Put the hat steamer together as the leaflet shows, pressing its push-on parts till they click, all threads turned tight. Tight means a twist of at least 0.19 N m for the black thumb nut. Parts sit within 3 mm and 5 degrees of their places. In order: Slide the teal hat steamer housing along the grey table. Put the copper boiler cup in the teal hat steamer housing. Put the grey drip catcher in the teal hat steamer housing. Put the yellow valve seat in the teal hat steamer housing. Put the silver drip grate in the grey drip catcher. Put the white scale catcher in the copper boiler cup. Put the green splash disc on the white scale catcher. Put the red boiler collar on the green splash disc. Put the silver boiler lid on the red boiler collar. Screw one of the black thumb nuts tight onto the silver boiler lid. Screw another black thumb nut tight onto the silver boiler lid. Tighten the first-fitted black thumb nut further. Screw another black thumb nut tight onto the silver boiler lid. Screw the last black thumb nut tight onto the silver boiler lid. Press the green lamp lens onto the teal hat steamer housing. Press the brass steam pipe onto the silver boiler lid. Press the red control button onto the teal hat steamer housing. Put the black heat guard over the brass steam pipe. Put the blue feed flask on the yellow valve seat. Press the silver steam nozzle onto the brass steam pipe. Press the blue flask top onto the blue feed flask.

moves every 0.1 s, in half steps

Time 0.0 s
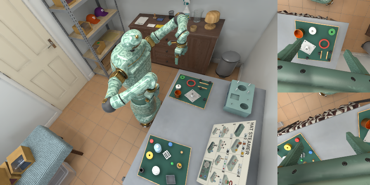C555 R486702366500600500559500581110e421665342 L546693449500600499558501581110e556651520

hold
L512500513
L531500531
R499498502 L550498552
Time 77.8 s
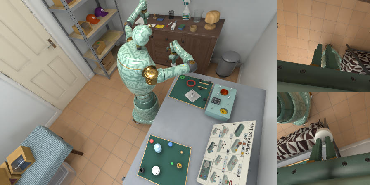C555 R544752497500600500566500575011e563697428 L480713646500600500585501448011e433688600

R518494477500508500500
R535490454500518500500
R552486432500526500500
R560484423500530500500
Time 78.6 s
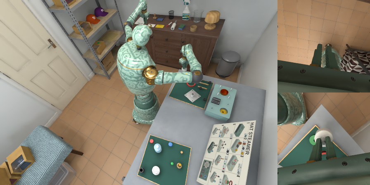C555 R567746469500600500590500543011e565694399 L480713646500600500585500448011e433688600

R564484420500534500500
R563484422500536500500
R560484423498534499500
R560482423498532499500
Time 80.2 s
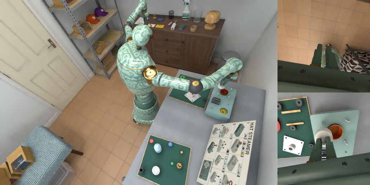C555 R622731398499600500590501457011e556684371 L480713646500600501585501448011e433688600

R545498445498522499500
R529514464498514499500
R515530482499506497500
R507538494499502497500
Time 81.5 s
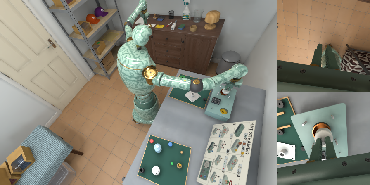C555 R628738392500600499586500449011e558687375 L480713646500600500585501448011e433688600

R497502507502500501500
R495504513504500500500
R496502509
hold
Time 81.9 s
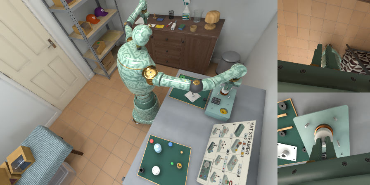C555 R627739393500600501586501449011e558688374 L480713646500600500585501448011e433688600

hold
R500502500
R500506500
R500506500
R498504499
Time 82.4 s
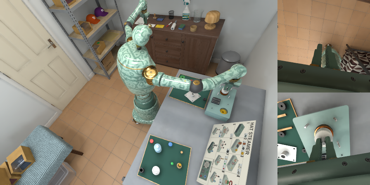C555 R628740393500600501586501449011e558688375 L480713646500600500585501448011e433688600

R498506499
R498508499
R500506500
hold
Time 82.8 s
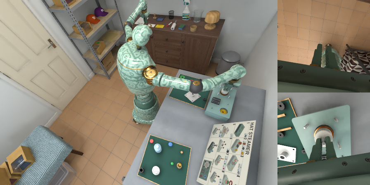C555 R628741393500600501586501449011e558689374 L480713646500600500585501448011e433688600

hold
R498498499
R498502499
R498518499
R498536499
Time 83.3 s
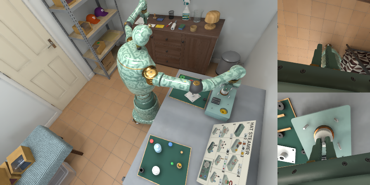C555 R627743394500600501586501449011e558690374 L480713646500600500585501448011e433688600

R500542500
R500538500
R498528499
R498516499500500500510
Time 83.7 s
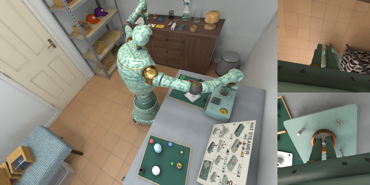C555 R627752394500600501586501449011e558694374 L480713646500600500585501448011e433688600

R498506499500500500508
R500500500
hold
R500494500
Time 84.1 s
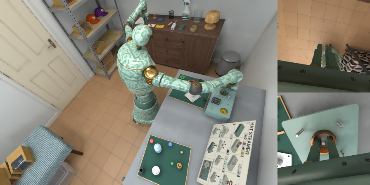C555 R628752393500600501586501449019e558694375 L480713646500600500585501448011e433688600

R498476499
R497456501500500500504
R487452510
R473460524500500500513
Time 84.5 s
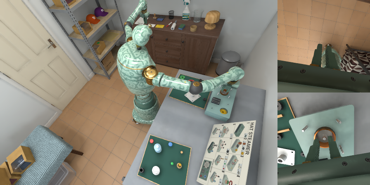C555 R626745394500600501586500449023e557691373 L480713646500600500585501448011e433688600

R453482544e484504470
R434500560500500500512
R424510569
R419512574499500502513
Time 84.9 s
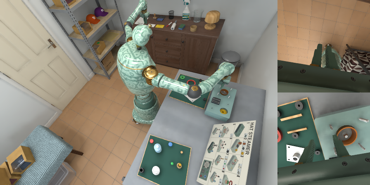C555 R614744406501600500586499449046e553692366 L480713646500600500585501448011e433688600

R419512574
R417512575501500503508
R417512575
R419512576
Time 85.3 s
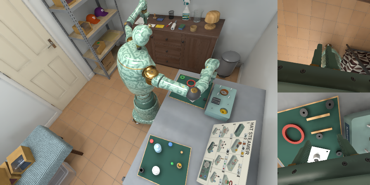C555 R596746423501600500586499449067e552695365 L480713646500600500585501448011e433688600

R419512576
R419512576
R421510574499500502500
R419512574
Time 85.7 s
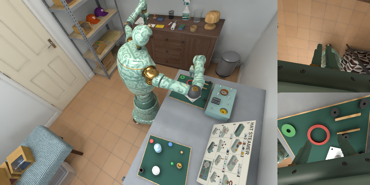C555 R579749439500600499586499449067e556698371 L480713646500600501585501448011e433688600

R419512576
R422512573
R434516560
R449524547
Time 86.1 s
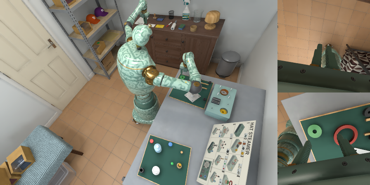C555 R563752454500600499586499448067e560702383 L480713646500600501585501448011e433688600

R470534527
R486538509
R495524502
hold
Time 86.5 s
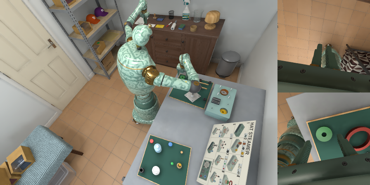C555 R559759458500600499586500448067e561707386 L480713646500600501585501448011e433688600

R500500500
hold
R501504498500500500496
R504522501
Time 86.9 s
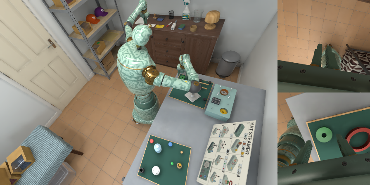C555 R559760458500600499586500449063e561707386 L480713646500600500585501448011e433688600

R506538502
R504534501
R502520501
hold
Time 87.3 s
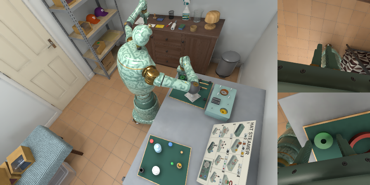C555 R560766459500600499586500449063e560710387 L480713646500600500585501448011e433688600

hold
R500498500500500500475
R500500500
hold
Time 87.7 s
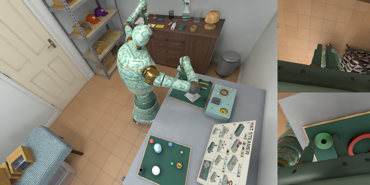C555 R560766459500600499586500449045e560710387 L480713646500600500585501448011e433688600

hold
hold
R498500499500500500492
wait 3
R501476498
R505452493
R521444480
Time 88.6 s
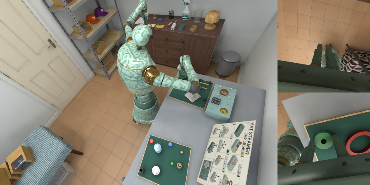C555 R560761458500600499586500449045e560707386 L480713646500600500585501448011e433688600

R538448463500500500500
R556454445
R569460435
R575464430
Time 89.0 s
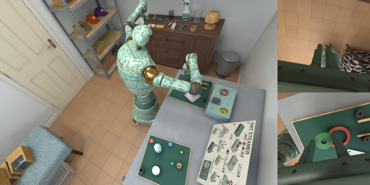C555 R572751447500600500586500449045e558700377 L480713646500600500585500448011e433688600

R575464429
R575466429
R575470429
R576472427
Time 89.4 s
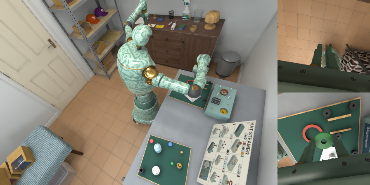C555 R588744432499600500586500449045e554693368 L480713646500600500585500448011e433688600

R576476427
R576482427
R578484427
R579488426
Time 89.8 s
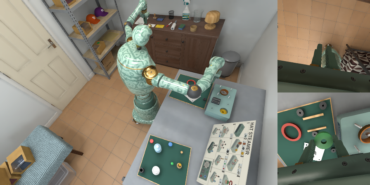C555 R605739415499600500586501449045e553690366 L480713646500600500585500448011e433688600

R579492426
R581494426
R576498431
R561506444
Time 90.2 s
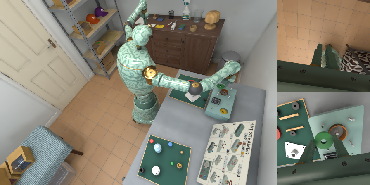C555 R622738399499600500586501449045e556687371 L480713646500600501585501448011e433688600

R543518461499500497500
R523534479
R509540493
R502528501
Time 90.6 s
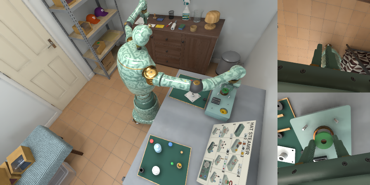C555 R628744393499600500586500449045e558690375 L480713646500600501585501448011e433688600

R499510502
hold
hold
R498502499
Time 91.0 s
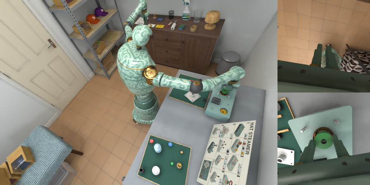C555 R628746394500600500586500449045e558691375 L480713646500600500585501448011e433688600

R496504500
R496506500
R498506499
R500506500
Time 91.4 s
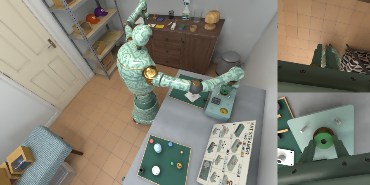C555 R628747394500600500586500448045e558691375 L480713646500600500585501448011e433688600

R500506500
R498504499
R498502499
hold
hold
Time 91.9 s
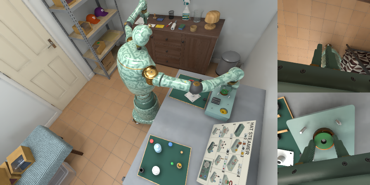C555 R628748394500600500586500449045e558692375 L480713646500600500585501448011e433688600

R500498500500500500510
R500498500500500500509
R498496499
R495478502
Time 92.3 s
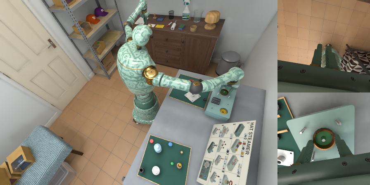C555 R628748394500600500586500449054e558692375 L480713646500600500585501448011e433688600

R491460507500500500510
R476464518
R459482533500500500515
R441498548
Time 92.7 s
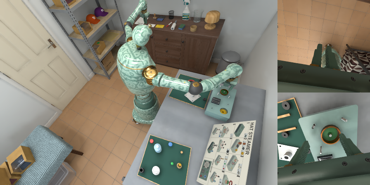C555 R623741398500600500586500448079e556689371 L480713646500600500585501448011e433688600

R428508558500500500515e481518467
R421512564
R421514565501500503506
R421514565
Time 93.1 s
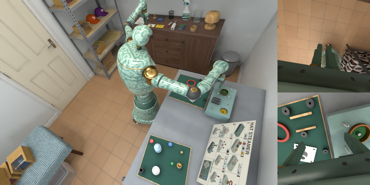C555 R606744412500600499586499448100e552692364 L480713646500600500585501448011e433688600

R421514564
R421512564
R421512565
R421514565
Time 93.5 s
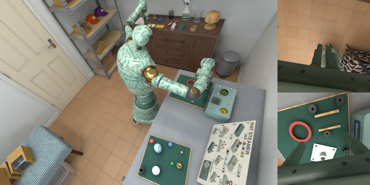C555 R589747426500600499586499448100e552695364 L480713646500600500585501448011e433688600

R425518561
R440530549
R458542535
R475546520
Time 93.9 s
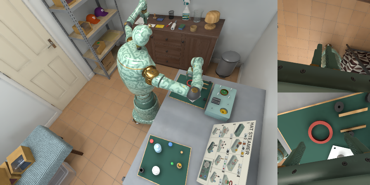C555 R576753436500600499586500449100e554700368 L480713646500600500585501448011e433688600

R491544507
R497526501
R498508499
hold
hold
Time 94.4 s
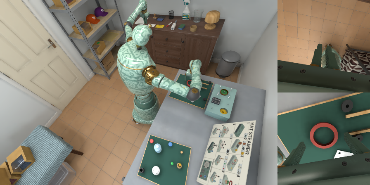C555 R575759437500600500586500449100e554703369 L480713646500600500585501448011e433688600

R500514500501500498496
R500530500
R498530499
R501524498
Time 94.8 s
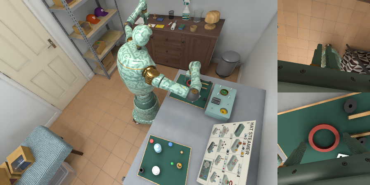C555 R575764437500600500586500449096e553705369 L480713646500600500585501448011e433688600

R501516498
R498508499
hold
hold
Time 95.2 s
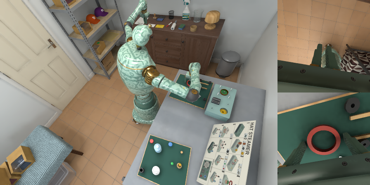C555 R575766437500600500586499448096e553706369 L480713646500600500585501448011e433688600

R500500500500500500479
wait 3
R500500500500500500495
hold
hold
